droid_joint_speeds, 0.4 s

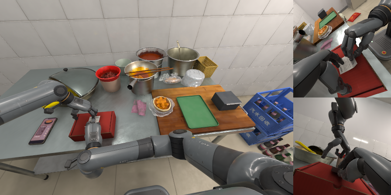R joints 44 -1 -80 90 136 85 -75, 467 242 94, 71 32 -63, 69 -13 71, 0, tips 17 41 123, 24 53 124, 6 54 124, -14 43 56. L joints 48 79 -57 108 101 -63 -49, 521 282 106, -2 24 -97, -13 96 24, 66, tips 17 -5 124, 27 -88 125, 6 -88 125, -13 -40 67. Torso joints 669. Base. Head -8 46. Camera 130 -11 625, 69 -10 -72, -14 -99 0

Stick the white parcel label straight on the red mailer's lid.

[0.00, 0.00, 0.00, 0.00, 0.00, 0.00, 0.00, 1.00, 0.000, 0.000, 0.000, 0.000, 0.000, 0.000, 0.000, 0.000, 0.000, 0.000, 0.000, 0.000, -0.02, -0.02, -0.01, -0.02, -0.02, 0.02, -0.01, 0.31, 0.000, 0.000, 0.000, 0.000, 0.000, 0.000, 0.000, 0.000, 0.000, 0.000, 0.000, 0.000, 0.000, 0.000, 0.000, 0.000, 0.00, 0.00]
